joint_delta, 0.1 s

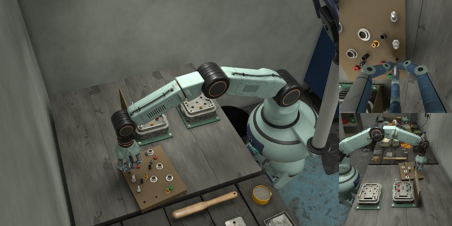R joints -2 51 51 0 69 30, 643 26 74, -1 1 -100, 89 -46 -1, 9, tips 0 -13 146, 11 6 146, -10 6 147. Torso joints 238. Base. Camera 791 884 1287, -24 -64 -73, -94 34 1

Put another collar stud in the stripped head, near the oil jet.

R509429593501479406491t500510495i490494494m512493493 B500500500
